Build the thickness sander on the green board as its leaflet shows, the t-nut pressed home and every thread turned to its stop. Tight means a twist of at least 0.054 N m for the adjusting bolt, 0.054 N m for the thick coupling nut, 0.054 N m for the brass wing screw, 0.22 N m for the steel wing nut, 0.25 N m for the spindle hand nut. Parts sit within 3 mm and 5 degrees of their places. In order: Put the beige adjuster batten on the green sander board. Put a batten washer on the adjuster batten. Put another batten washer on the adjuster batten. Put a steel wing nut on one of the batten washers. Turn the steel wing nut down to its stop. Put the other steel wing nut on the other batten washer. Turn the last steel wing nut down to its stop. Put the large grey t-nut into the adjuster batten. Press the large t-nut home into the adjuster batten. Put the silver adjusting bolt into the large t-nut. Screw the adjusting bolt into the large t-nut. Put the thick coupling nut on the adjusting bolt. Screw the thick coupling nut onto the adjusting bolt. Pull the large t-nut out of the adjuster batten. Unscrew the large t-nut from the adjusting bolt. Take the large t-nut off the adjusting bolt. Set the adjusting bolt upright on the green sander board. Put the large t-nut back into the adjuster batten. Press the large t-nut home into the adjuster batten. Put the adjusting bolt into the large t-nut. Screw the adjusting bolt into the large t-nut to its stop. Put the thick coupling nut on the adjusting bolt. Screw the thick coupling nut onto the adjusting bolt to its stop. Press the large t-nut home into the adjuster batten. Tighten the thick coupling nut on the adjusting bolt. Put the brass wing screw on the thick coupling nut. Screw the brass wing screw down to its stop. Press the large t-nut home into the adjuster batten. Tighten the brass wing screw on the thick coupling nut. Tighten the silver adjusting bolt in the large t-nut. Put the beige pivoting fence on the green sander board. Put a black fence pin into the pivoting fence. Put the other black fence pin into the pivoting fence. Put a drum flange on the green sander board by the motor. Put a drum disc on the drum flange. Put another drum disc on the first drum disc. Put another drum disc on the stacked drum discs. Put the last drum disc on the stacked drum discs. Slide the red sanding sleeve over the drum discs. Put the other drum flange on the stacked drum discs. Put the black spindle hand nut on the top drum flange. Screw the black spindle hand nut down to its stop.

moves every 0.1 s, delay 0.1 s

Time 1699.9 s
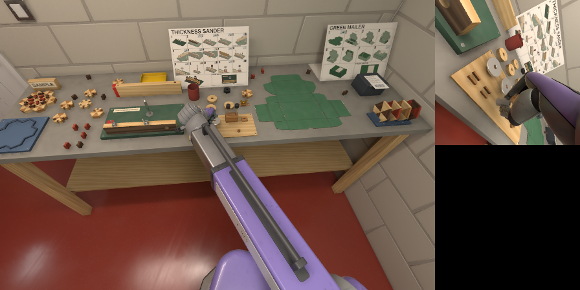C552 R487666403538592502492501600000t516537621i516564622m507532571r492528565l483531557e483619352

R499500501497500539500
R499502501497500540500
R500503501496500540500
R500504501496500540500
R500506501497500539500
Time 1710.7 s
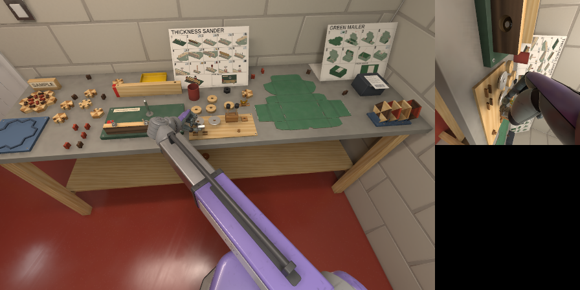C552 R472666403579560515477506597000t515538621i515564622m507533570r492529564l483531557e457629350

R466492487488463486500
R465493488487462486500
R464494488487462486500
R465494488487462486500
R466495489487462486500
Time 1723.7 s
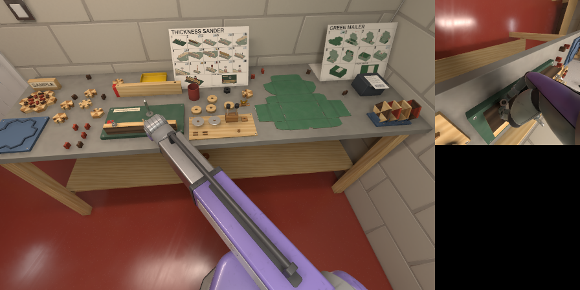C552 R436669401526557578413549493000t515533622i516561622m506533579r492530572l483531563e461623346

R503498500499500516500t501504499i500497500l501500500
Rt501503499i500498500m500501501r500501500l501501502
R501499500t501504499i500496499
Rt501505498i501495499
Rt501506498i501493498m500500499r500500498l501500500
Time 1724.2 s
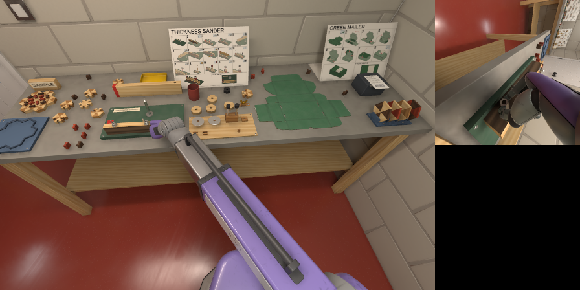C552 R436669401511562577404527492000t515533622i516562622m506533578r492530571l483531563e471626346

Rr500499497
Ri501494499m500499498
Rr500500497
hold
Rt500503499i500497499r500500499l501500500
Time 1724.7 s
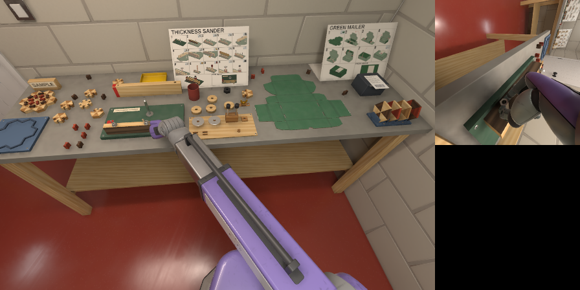C552 R436669402511562577404527492000t515533622i516562622m506533577r492530570l483531562e471626346

Rt500501500i500501500m500501501r500500501l500500501
Rt500499500l500500501
Ri500501500
R500500500501500494500t500499500i500501500
R499500499502500483500t500498500i500501500r500500499
R498500499502500477500t500495500i500505500r500500499
R498499499502500477500t500492500i499508500m500501505r499501503l500500503
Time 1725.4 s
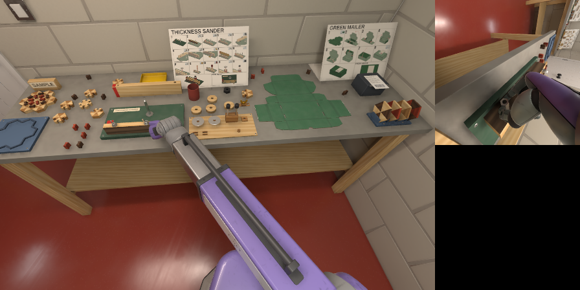C552 R436669402517560578407536492002t515532622i516564622m506534577r492530570l483531562e467625346

R499499499501501483500t500493500m500502507r499500504l500500505
R500499499501501491500m500501506r499500505l500500505
Rm500501504r500501503l500500504
Rm500501503r500501503l500501502
Rl500501502
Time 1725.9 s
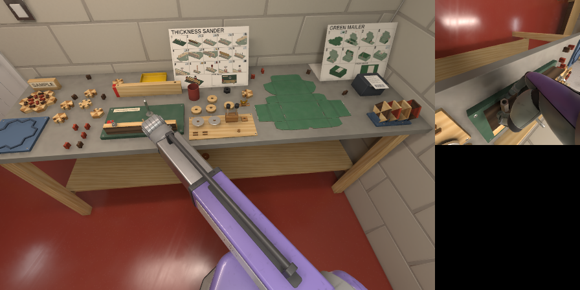C552 R436669401531553579419558494014t515524622i515571623m506535584r491530576l482531567e457623346

Rl500501502
Rl500501502
Rl500501502
hold
Rt500501500i500494499
Rt500505500i501491499
Rt500508500i501493499
Ri500499500
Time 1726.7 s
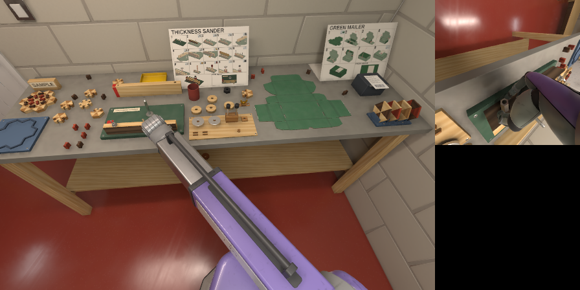C552 R436669401531553579419558494009t515526622i515565622m506536586r491531578l482532570e457623346

Ri500501500
Rt500503500
Rt500503500
hold
R501498500500500503500i500501500
R502498500498499516500t500499500
R504498500497499531500
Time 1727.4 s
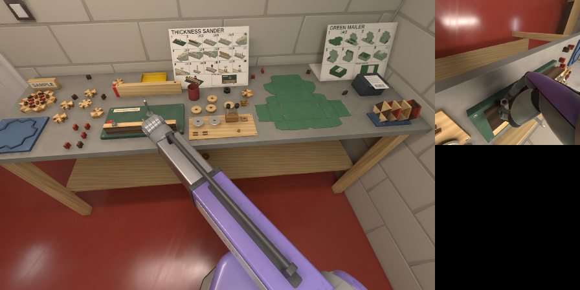C552 R436669401531553579418557494003t515533622i516565622m506536586r491531578l482532570e458623346

R506498499496500541500
R507498500497500543500t501505499i500502501m500500499r500500499l501500500
R506499500497500541500t501507498i500499500m500498496r500499496l501499497
R506500501497500538500t501507498m500498496l501499496
R505501501497500537500t501507498i500497499m500498496r500499496l501499496
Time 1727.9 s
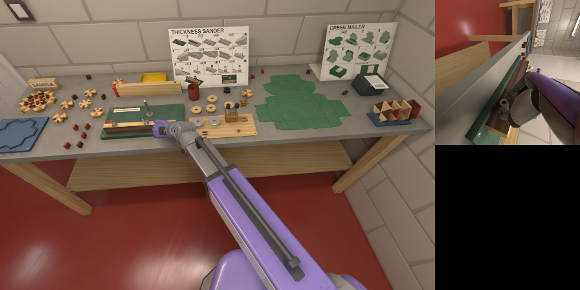C552 R436669401493565576400498492003t515533622i516567623m506536585r491531577l482532569e480631346

R504501501498500536500m500498496r500499496l501499496
R504501500498500536500i500499500m500498496r500499496l501500497
R504501500498500534500m500499496r500499496l501500497
R503501501498500529500r500499496
R502500501499500517500m500500497
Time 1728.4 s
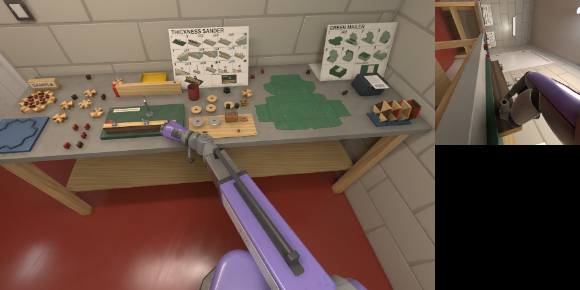C552 R437670401456553573419442494000t514534621i516564622m507533579r492529572l483531563e493650347

R501499500500500507500r500500497
R500499499m500500498
Rt500505499
Rr500500498
Ri500498500
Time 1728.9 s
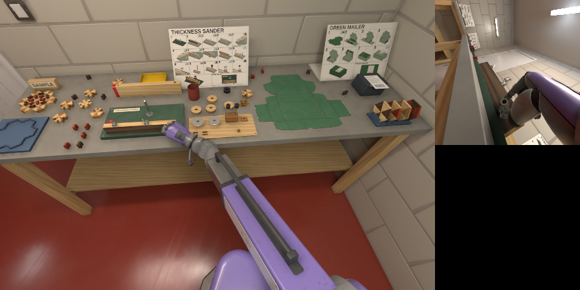C552 R437670402449546572429430494000t515534621i516565622m507533576r492529569l483531561e494656348

hold
hold
hold
Rt500502499i500499500r500500499
Rt500499500i500501500r500500501l500500501
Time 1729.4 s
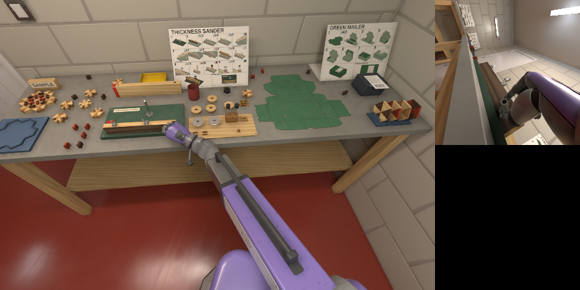C552 R437670402449546573429430494000t515534622i516564623m507533576r492529569l483531561e494656348

R500499500501500498500r499500500l499500500
R498498499502500484500i500502500r500500499l500500499
R496497498503499469500t500499500i500502500r500500499l501500500
R497495498503500462500t500498500i500503500l501500500
R498495499503500462500t501494500i500506500m500500502r500500501l500500502
R498496499503501463500t501492499i500505500m500501503r500501503l500501506
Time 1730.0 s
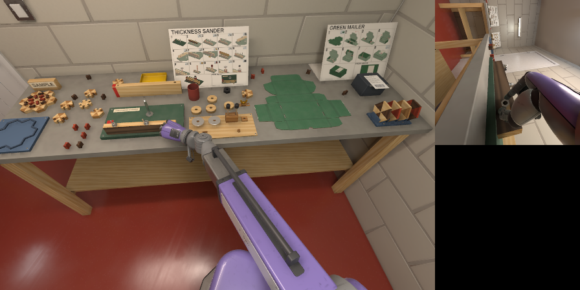C552 R436670401466558574410458492003t515531622i516566623m507533575r492529569l483530561e490644347

R497498499503501463500t500494500i499503500m500501503r500500504
R498499499503501463500m500501503r500500504l500501505
R497499500503500460500m500501503r499501503l500501504
R497500500504500456500t500501500m500501503r499501502
R497500500504501457500t500501500m500501503r499501502l500501502
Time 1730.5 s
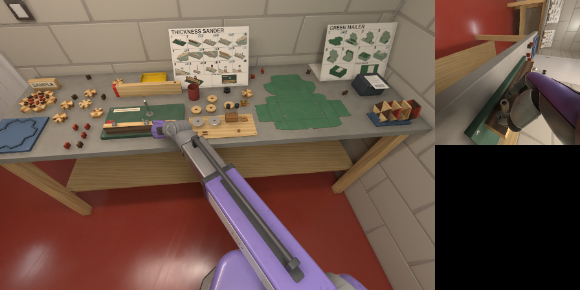C552 R436669401506563577403521491014t515524622i515571623m507534580r492530575l482531567e473627346

R498500499503502462500m500501503r500501502l500501502
R499500499502501474500m500501503l500501502
Rm500501503
Rm499501503
hold
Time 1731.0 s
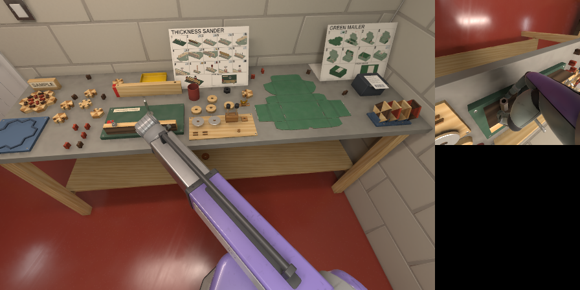C552 R436669402537547580426567494014t515524622i515571623m507536584r491531578l482532570e452623346

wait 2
Rt500501500i500501500
Rt500504500i500498500
Rt500505500i501494500
Rt500505500i501491499
Rt500504500i500496500
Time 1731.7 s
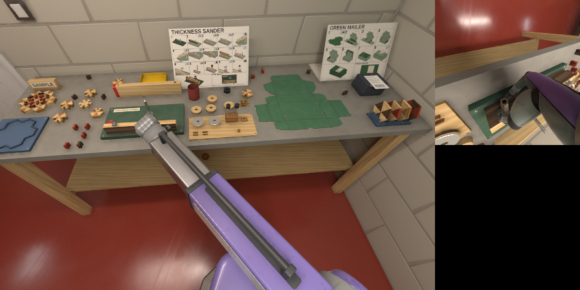C552 R436669402537548580427568494008t515528622i515568623m506536586r491531578l482533570e452623346

R500499499t500504500i500498500
Rt500504500
R501499499500500503500i500497500
R503499500498500519500t500502499r500500499
R505498500496500536500t500505498i500495499m501499496r500499496l501499497
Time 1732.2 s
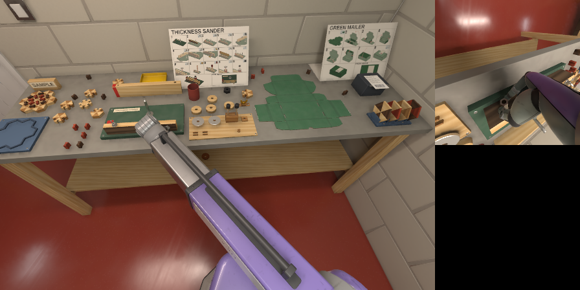C552 R436669401536549580424565494002t515533622i516563622m506536586r491531578l482533570e453623346

R506497500496500546500m501498496l501499496
R506497500496500548500t501507498i501495499m501498496r500499496
R506498500497500545500m500498496r500499496l501499496
R506499500497500539500t502508498m500498496r500499496l501499496
R506500500497500537500m500499496r500499496
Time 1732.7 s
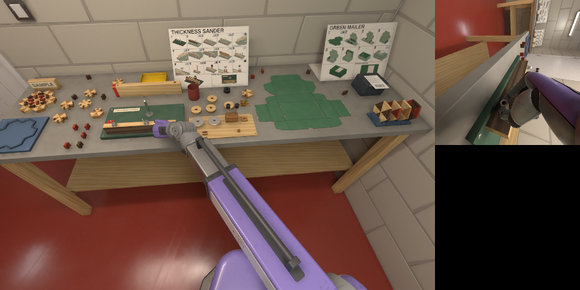C552 R436669401492565576400496492000t514533622i516561622m507534581r492530573l483531565e479630346

R505501500497500537500m500500497r500499496l501500498
R505501500498500538500m500500497r500500496
R504501500498500537500
R503501501498500537500
R503501501499500530500
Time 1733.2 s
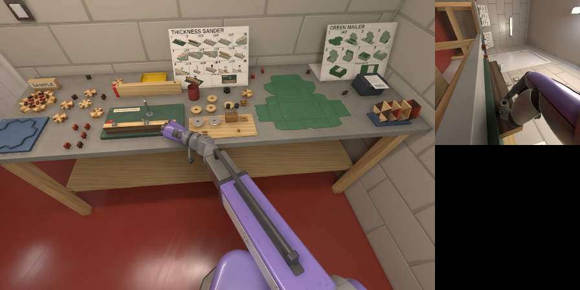C552 R437669401454551573421439494000t514533622i516561622m507533576r492529569l483531561e493649347

R502500501500500517500
R501500500500500506500
hold
hold
hold
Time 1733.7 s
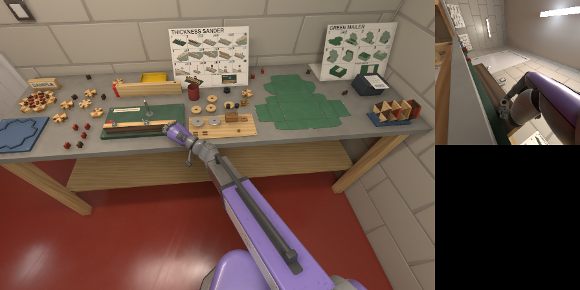C552 R437670402444541572436423495000t515533622i516562622m507533576r492529569l483531561e495660348

hold
Rt501504499i500498500
Rt500501500i500499500r500500499
Rt500499500i500501500r500499500
R500498499500500497500r499500500
R498498499501500483500t500499500i500501500r500500499
R497497498503500467500t500499500i500501500r500500499
R498495499504500460500t501495499i500504500
R499495499504500462500t500493499i499505500m500501505r500501503l500500502
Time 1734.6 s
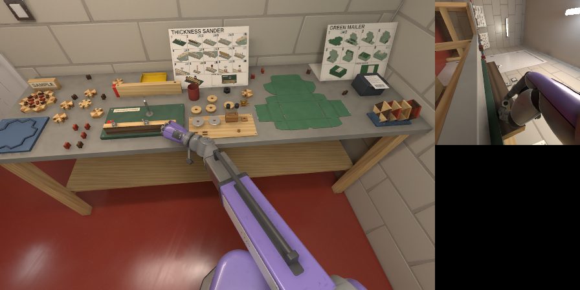C552 R436670401458554573417445493002t515531622i516563622m507533576r492529570l483531561e493652347

R498496499503500464500t500495500m500501503l499501505
R498498499503500464500i499503500m500501503r500501503
R497498499503501464500m500501503r499501503l499501505
R498499499503501462500r499501503l500501502
R497500499503501458500t500501500m500501503r499501503l500501502
